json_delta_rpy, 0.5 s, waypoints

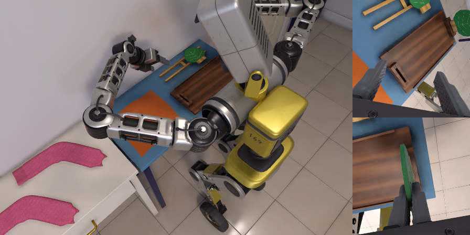R 345 -318 926, 0 0 -100, -1 -100 0, 5. L 438 61 1014, -6 -62 -78, -68 -55 49, 70. Base. Camera -206 489 1796, 43 -32 -84, -69 -72 -8

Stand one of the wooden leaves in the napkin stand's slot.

{"right": {"position": {"x": -0.1, "y": 0.1, "z": -22.7}, "grip": 0.00}, "left": {"position": {"x": 0.0, "y": 0.1, "z": 0.1}, "rotation": {"roll": 0.0, "pitch": -0.1, "yaw": 0.1}}}
